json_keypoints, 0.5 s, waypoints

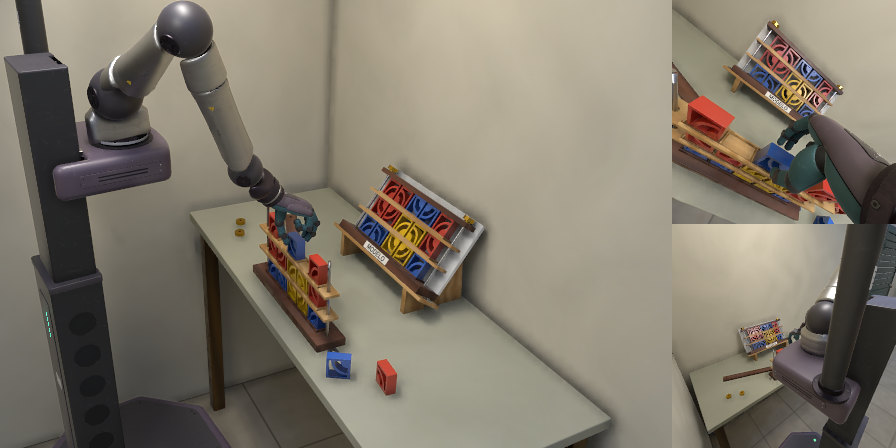R 377 -243 194, 7 -2 -100, 99 -12 7, 35, tips 15 22 124, 24 72 125, 6 72 125, -10 41 64, -21 39 57. Base. Camera -373 -1467 960, 51 73 -45, 83 -56 4
{"arm": {"points": [368.3, -241.0, 313.5, 349.7, -239.8, 191.9, 403.8, -246.4, 195.8], "thumb": [14.9, 21.9, 124.2], "index": [23.7, 71.6, 125.3], "middle": [6.3, 71.6, 125.4], "ring": [-10.0, 40.5, 64.0], "little": [-21.3, 39.5, 57.3]}, "base": [0.0, 0.0, 0.000]}

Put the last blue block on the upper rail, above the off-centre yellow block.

{"arm": {"points": [377.0, -247.0, 348.6, 357.9, -245.4, 227.0, 412.1, -252.1, 230.7], "thumb": [15.3, 21.9, 124.3], "index": [23.6, 71.7, 125.3], "middle": [6.2, 72.0, 125.3], "ring": [-10.0, 40.5, 65.8], "little": [-21.4, 39.6, 58.8]}, "base": [-0.1, 0.3, 0.000]}
